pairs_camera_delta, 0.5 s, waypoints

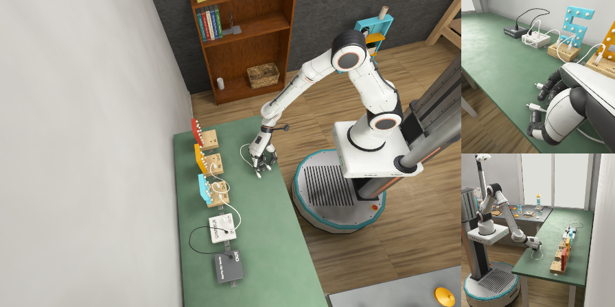R 199 72 1132, 39 77 51, -82 54 -20, 12, tips 24 43 154, 25 91 156, 9 62 105, -14 57 94, -30 55 84. Base. Camera 1818, -12 -50 -86

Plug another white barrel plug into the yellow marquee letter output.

position x=+2 y=+6 z=+9 rotation rx=+0.0 ry=+0.0 rz=+0.1 thumb thumb_x=+0 thumb_y=-1 thumb_z=+0 index index_x=+0 index_y=+0 index_z=+0 middle middle_x=+0 middle_y=+0 middle_z=+0 ring ring_x=+0 ring_y=+1 ring_z=-1 little little_x=+1 little_y=+0 little_z=+0 | base forward=+0 left=+0 turn_left=+0.0
